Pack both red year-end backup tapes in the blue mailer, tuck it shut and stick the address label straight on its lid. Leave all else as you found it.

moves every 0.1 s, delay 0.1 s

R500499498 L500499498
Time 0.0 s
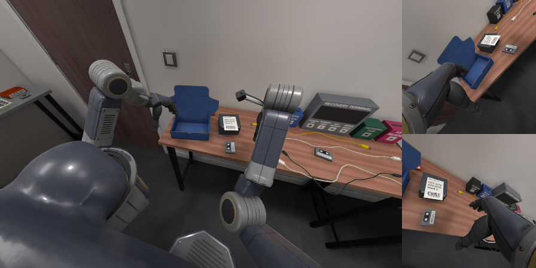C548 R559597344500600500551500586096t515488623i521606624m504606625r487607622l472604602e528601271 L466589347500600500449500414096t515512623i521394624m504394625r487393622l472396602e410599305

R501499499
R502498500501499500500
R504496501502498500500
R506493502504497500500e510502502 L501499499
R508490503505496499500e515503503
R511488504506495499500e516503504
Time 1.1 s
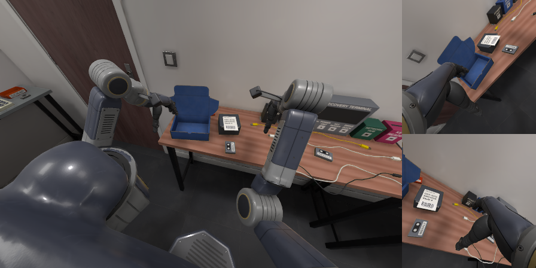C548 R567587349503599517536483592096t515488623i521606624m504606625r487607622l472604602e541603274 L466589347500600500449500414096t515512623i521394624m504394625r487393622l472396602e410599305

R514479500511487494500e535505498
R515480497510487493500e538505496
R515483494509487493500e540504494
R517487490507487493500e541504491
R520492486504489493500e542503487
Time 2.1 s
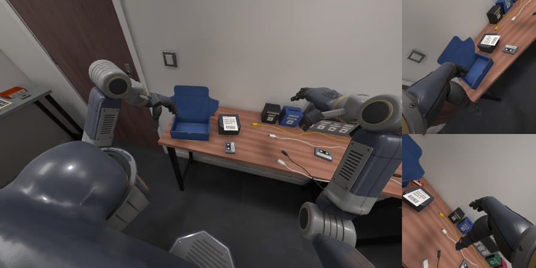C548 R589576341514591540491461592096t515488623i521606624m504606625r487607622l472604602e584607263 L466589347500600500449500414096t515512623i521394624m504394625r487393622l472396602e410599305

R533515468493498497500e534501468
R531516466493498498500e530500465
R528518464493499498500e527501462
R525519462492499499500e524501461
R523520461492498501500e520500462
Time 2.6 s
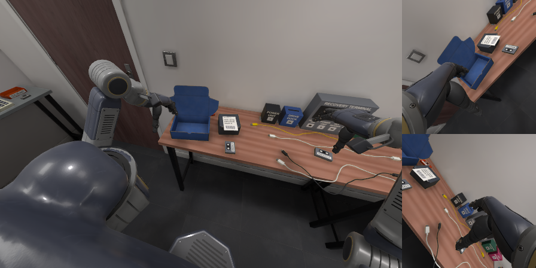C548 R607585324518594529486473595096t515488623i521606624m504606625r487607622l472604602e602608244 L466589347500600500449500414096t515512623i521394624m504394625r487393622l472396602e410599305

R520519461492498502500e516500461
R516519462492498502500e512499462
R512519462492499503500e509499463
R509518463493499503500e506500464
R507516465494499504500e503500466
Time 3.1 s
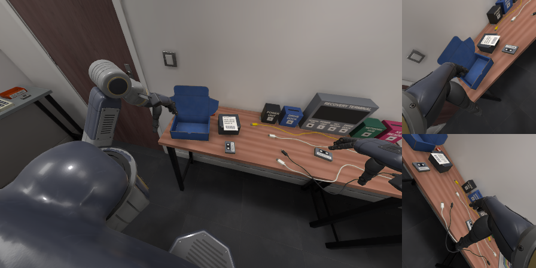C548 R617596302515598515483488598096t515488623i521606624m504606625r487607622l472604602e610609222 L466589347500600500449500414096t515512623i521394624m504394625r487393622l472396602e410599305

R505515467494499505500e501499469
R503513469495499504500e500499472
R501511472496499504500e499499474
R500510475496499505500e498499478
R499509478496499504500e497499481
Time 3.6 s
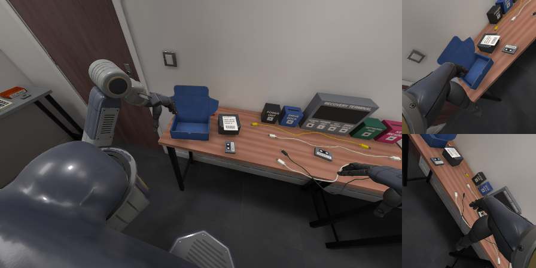C548 R619605285507600505482496598096t515488623i521606624m504606625r487607622l472604602e610609205 L466589347500600500449500414096t515512623i521394624m504394625r487393622l472396602e410599305

R498507482497499503500e497499484
R498505485498500503500e497500487
R498504488499500503500e497500491
R498502492e498500494
hold
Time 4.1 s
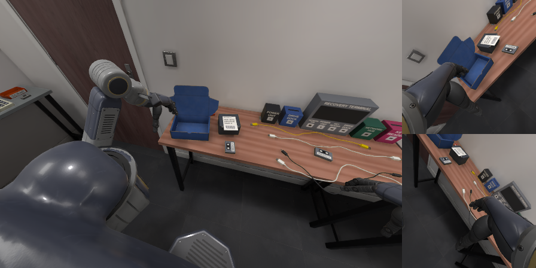C548 R618609275500600501481500598096t515488623i521606624m504606625r487607622l472604602e608609197 L466589347500600500449500414096t515512623i521394624m504394625r487393622l472396602e410599305

R500500498
R500500499
hold
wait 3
R499499498
hold
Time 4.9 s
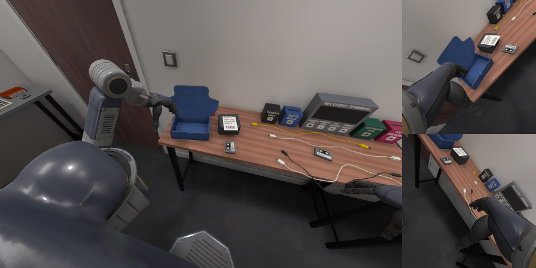C548 R618609274500600500481500598096t515488623i521606624m504606625r487607622l472604602e608609196 L466589347500600500449500414096t515512623i521394624m504394625r487393622l472396602e410599305

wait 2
L499500499
L498502498
L497505497498499500500
L495509496497499501500
L493512495496499501500e497503491
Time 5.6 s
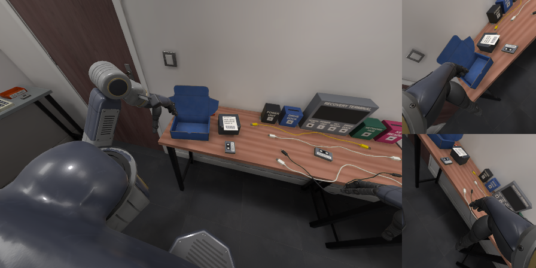C548 R618609274500600500481500598096t515488623i521606624m504606625r487607622l472604602e608609196 L465590347500600498449499414096t515512623i521394624m504394625r487393622l472396602e410600304

L492515494494499501500e494503488
L491518492493499501500e495505486
L490521490492498501500e495507483
L489523488491498501500e496508481
L489525486490498500500e496509479
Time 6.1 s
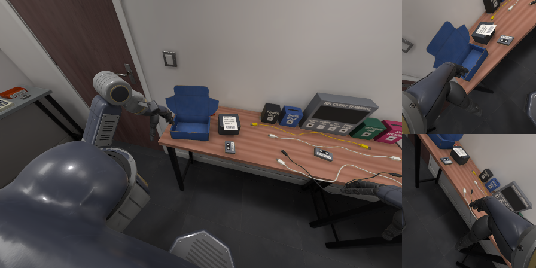C548 R618609274500600500481500598096t515488623i521606624m504606625r487607622l472604602e608609196 L461600343498599486452487413096t515512623i521394624m504394625r487393622l472396602e407603297

L490528483489498500500e497510476
L490529480488498499500e498511474
L492530477488498498500e499511472
L494531475487499497500e501512470
L497531472487499496500e504512469
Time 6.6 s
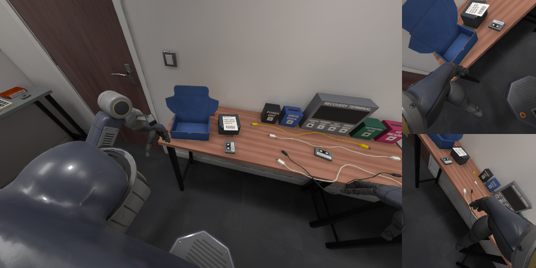C548 R618609274500600500481500598096t515488623i521606624m504606625r487607622l472604602e608609196 L456615332500594465455469416096t515512623i521394624m504394625r487393622l472396602e406609283

L500530470486499495500e507513468
L504529468486500493500e510513469
L508527467487500492500e513513468
L513524467487500491500e516514469
L518521468488500489500e519513471
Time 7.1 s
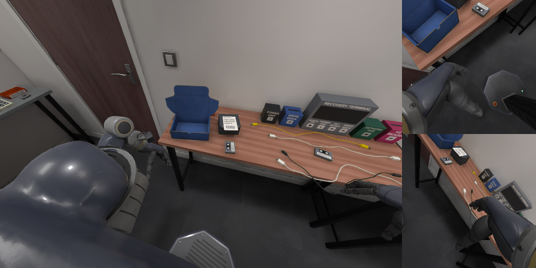C548 R618609274500600500481500598096t515488623i521606624m504606625r487607622l472604602e608609196 L457632315511581442451454426096t515512623i521394624m504394625r487393622l472396602e411616264

L523518469489500487500e522514472
L527513471490501486500e525514475
L531508475492502485500e528513478
L534504479494502483500e531513481
L537500483496502483500e533513485
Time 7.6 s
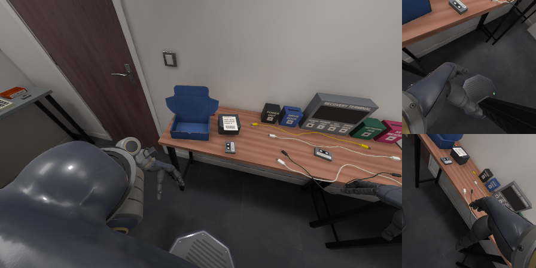C548 R618609274500600500481500598096t515488623i521606624m504606625r487607622l472604602e608609196 L472640298528562427437454437096t515512623i521394624m504394625r487393622l472396602e424624250

R499499499 L538495488498502483500e534513490
L538490493500503482500e535512495
L537487498502503482500e535511500
L535483503505503483500e533510504
L532480507507503484500e531509509
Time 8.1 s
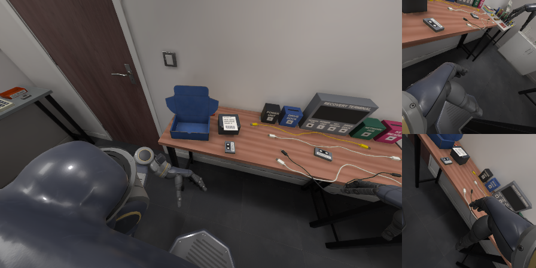C548 R618609274500600500481500598096t515488623i521606624m504606625r487607622l472604602e607609196 L494636293543548423422476442096t515512623i521394624m504394625r487393622l472396602e443631245

L529478510508503485500e529508514
L525477513510504486500e526508518
L521476515512504487500e522506522
L517476516513504489500e518505524
L512478517513504492500
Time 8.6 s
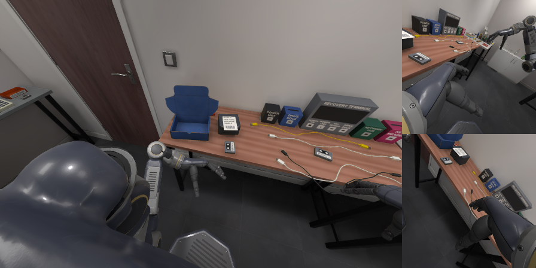C548 R618609274500600500481500598096t515488623i521606624m504606625r487607622l472604602e607609196 L510624299551548428416509447096t515512623i521394624m504394625r487393622l472396602e458635254

L508479517514504494500
L504481516514504495500e503501528
L500484516514503497500e497500528
L496487517515503500500e492499529
L494491514514504502500e488497528
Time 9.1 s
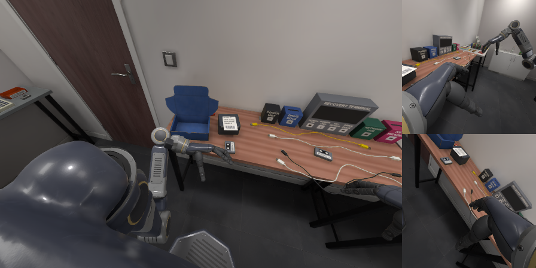C548 R618609274500600501481500598096t515488623i521606624m504606625r487607622l472604602e607609196 L515614309551560439414531459096t515512623i521394624m504394625r487393622l472396602e462636270

L492494513512504503500e484496525
L489497512511504505500e481495523
L486500510511503506500e479494520
L485503509509503507500e476493517
L483506508507503508500e474492514
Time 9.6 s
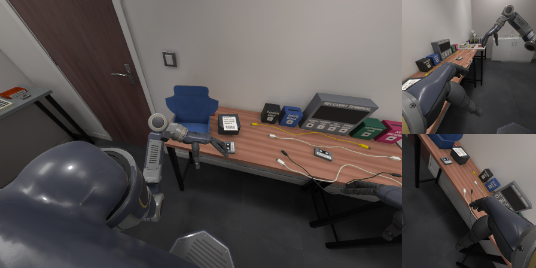C548 R618609274500600500481500598096t515488623i521606624m504606625r487607622l472604602e607609196 L509612317541577452409532473096t515512623i521394624m504394625r487393622l472396602e452634283

L481508506506503509500e473491511
L480509504505502509500e473491508
L479511503504502509500e473490505
L478512502503502509500e474489502
L478512500501502509500e475489500
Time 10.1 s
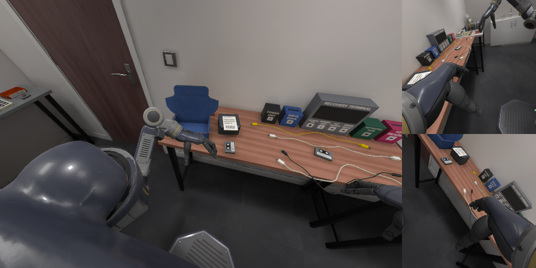C548 R618609274500600500481500598096t515488623i521606624m504606625r487607622l472604602e607609196 L499617321525588459404519481096t515512623i521394624m504394625r487393622l472396602e438629288

L478512499500501509500e476490499
L479512498500501509500e478490497
L480511496499501508500e480490496
L481510496498501507500e481491495
L482510496498500506500e483491494
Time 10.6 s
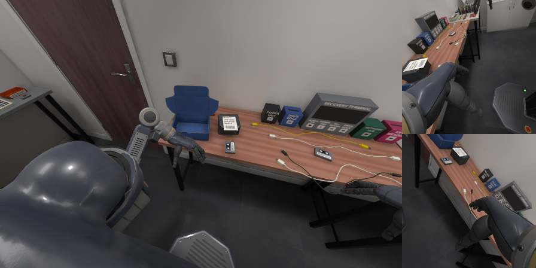C548 R618609274500600500481500598096t515488623i521606624m504606625r487607622l472604602e607609196 L487624320509591459401502484096t515512623i521394624m504394625r487393622l472396602e425624286

L483509495498500505500e485492494
L485507495498500505500e488493494
L488506495499500504500e490494496
L490505495499500503500e492495496
L492504496499500502500e494496497
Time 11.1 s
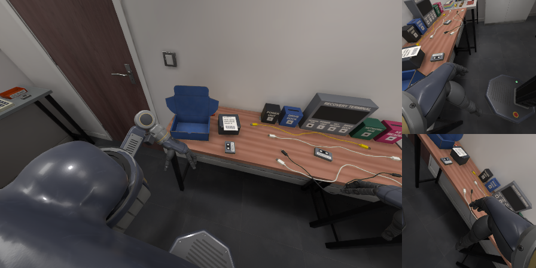C548 R618609274500600500481500598096t515488623i521606624m504606625r487607622l472604602e608609196 L478629318500589455402492484096t515512623i521394624m504394625r487393622l472396602e417620283

L494502497499501502500e496496499
L496501498e498498500
Le499499500
hold
hold
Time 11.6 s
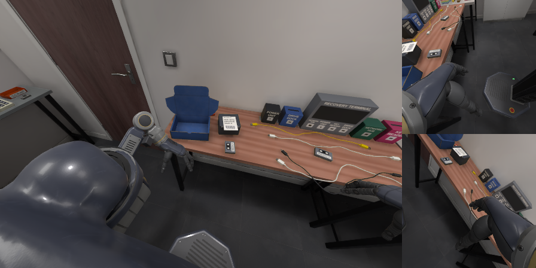C548 R618609274500600500481500598096t515488623i521606624m504606625r487607622l472604602e608609196 L475630317497589454402489485096t515512623i521394624m504394625r487393622l472396602e415619281

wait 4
B500502500
B502509499
L499500499 B503519498
R497499502499500500500 B505530496
B507540495
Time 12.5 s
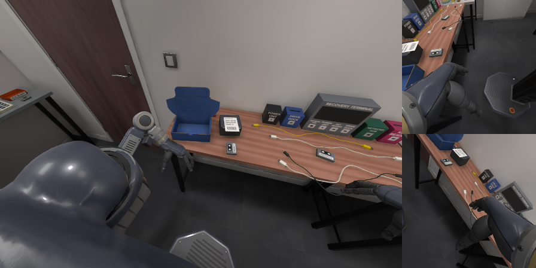C548 R617609275500600501481499598096t515488623i521606624m504606625r487607622l472604602e607609196 L475630317497589454402489485096t515512623i521394624m504394625r487393622l472396602e415619281

B509548494
B510554494
B510559493
B511562493
B511564492
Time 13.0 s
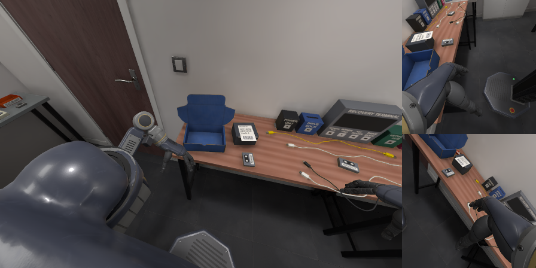C548 R618609274500600500481500598096t515488623i521606624m504606625r487607622l472604602e610609194 L475630317497589454402489485096t515512623i521394624m504394625r487393622l472396602e418618279

B511563492
B511561493
B510557494
B509552494
B508544494
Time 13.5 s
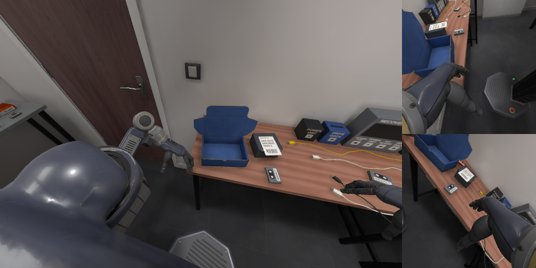C548 R618609274500600500481500598096t515488623i521606624m504606625r487607622l472604602e611609194 L475631316497589454402489485096t515512623i521394624m504394625r487393622l472396602e418618279

B506535496
R502500497 B504526497
B502516498
hold
hold
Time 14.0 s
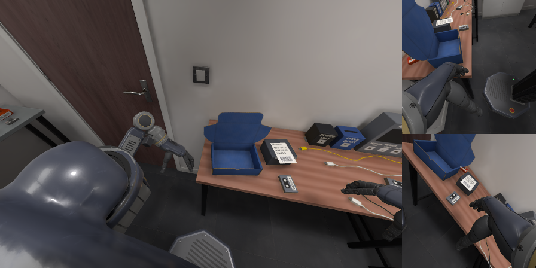C548 R618609274500600500481500598096t515488623i521606624m504606625r487607622l472604602e609609195 L476631316497589454402489485096t515512623i521394624m504394625r487393622l472396602e417619280

hold
hold
hold
hold
hold
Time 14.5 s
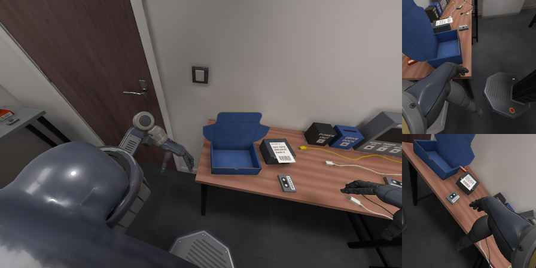C548 R618609274500600500481500598096t515488623i521606624m504606625r487607622l472604602e608609196 L475630317497589454402489485096t515512623i521394624m504394625r487393622l472396602e415619281

hold
hold
L501499507t500495501i500504501m500505500r500505500l500503502e493492507
L501499518501499499500t500489501i500512501m500512500r500512500l500509505e488485516
L502500533503498499500t500492501i500512501m500512500r500512500e492484524
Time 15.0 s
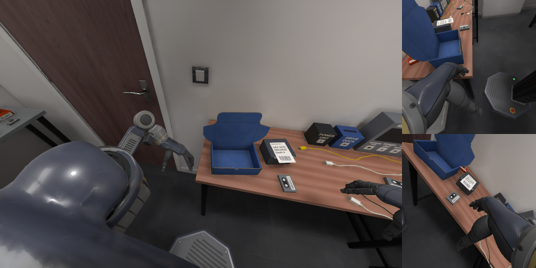C548 R618609274500600500481500598096t515488623i521606624m504606625r487607622l472604602e608609196 L476630319497589454402489485096t515509624i521397625m504397625r488397622l472397603e414617283

L503499545503497498500t500494500i500504500m500505500r500505500l500503502e499485532
L504499550503497498500t500498500i500499500r500503500l501503501e503485534
L505499551504497498500t500490501i500504500m500502500e506485534
L505499552504497498500t500498500i500503500e508484534
L506499551504497498500t500492500i500503500e510484533
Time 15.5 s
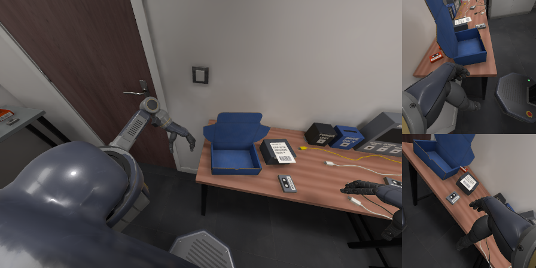C548 R618609274500600500481500598096t515488623i521606624m504606625r487607622l472604602e608609196 L478630345502591459402493479075t515497625i521408626m504406625r488407622l473409608e413608299

L512498549505497498500t500502500i500499500l499497499e514484533
L519498547505497499500t500503500e519485532
L528498541505497499500e525490530
L536499535506498499500
L543499527506498500500
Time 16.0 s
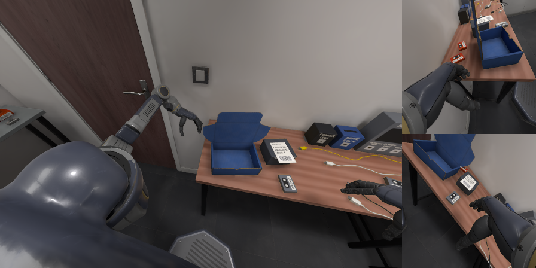C548 R618609274500600500481500598096t515488623i521606624m504606625r487607622l472604602e608609195 L489629371507594466404498474076t515498625i521408626m504407625r488407622l472406608e423600317

L548498519506498501500
L551498514505498501500
L551499512505498500500
L551499511505498500500e531489516
L551499511505498501500
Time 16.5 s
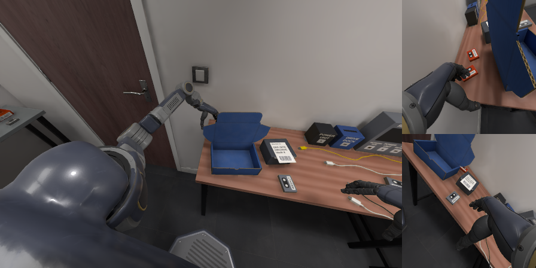C548 R618609274500600500481500598096t515488623i521606624m504606625r487607622l472604602e608609195 L516629382507597475404499470076t515499625i521408626m504407625r488407622l472406608e439596329

L550502511505498501500
L545506509505499500500
L527511506
L509515502
L500511499501499500500
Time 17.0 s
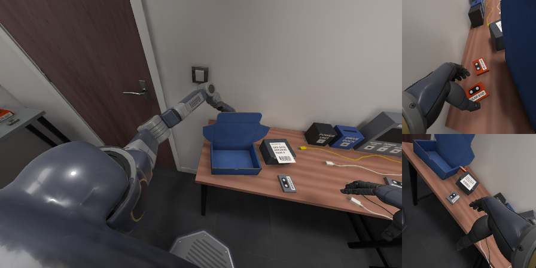C548 R617609274500600500481500598096t515488623i521606624m504606625r487607622l472604602e607609195 L537633388506598481405500469076t515499625i521408626m504407625r488407622l472406608e456591335

hold
hold
hold
L499506500
L499514500
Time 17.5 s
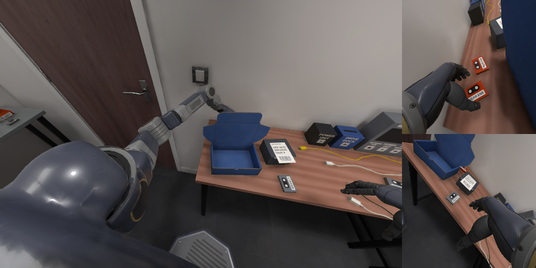C548 R617609274500600500481500598096t515488623i521606624m504606625r487607622l472604602e607609195 L538635388506598482405500468076t515499625i521408626m504407625r488407622l472406608e457593334

L499520499
L499522499500500499500
L499519499
L499514499
L499507499500500500500
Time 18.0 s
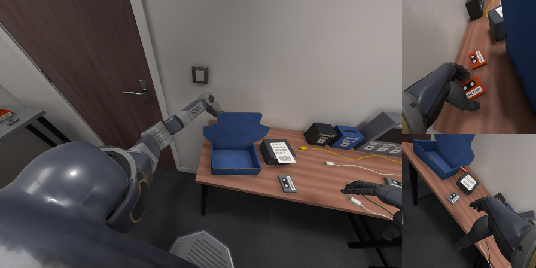C548 R617609274500600500481500598096t515488623i521606624m504606625r487607622l472604602e607609195 L537646388506598482405500468076t515499625i521408626m504407625r488407622l472406608e458597332

hold
hold
Lt500498500i500503500m500504500r500504500l500504501
Lt500490500i500511500m500512500r500512500l500512502
Li500511500m500512500r500512500l500512501
Lt500490500i500511500m500512500r500512500l500509500
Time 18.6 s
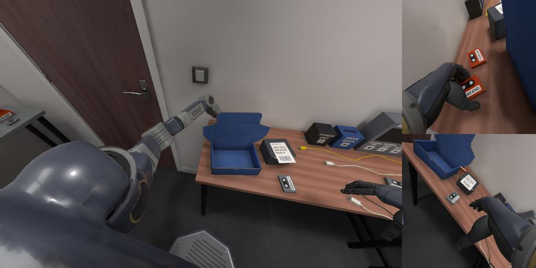C548 R617609274500600500481500598096t515488623i521606624m504606625r487607622l472604602e607609195 L537647388506598482405500468069t515496625i521412626m504412625r488412622l473412610e459598332

Lt500491500i500511500m500510500r500510500l500507499
Lt500491500i500505500m500505500r500505500l500504500
Lt500498499i500501499m500500499r500504500l500503500
Lt500489499i500504499m500501499r500501500
Lt500482497i500509498m500504498r500502500
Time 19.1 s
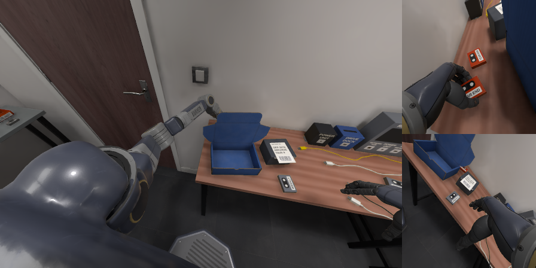C548 R617609274500600500481500598096t515488623i521606624m504606625r487607622l472604602e607609195 L537647388506598482405500468051t516488625i521422626m504423626r488424622l473424609e459598332

Lt500480497m500505499r500503499
Lt500479497i500512499m500508499l500503500
hold
hold
Lr500502500
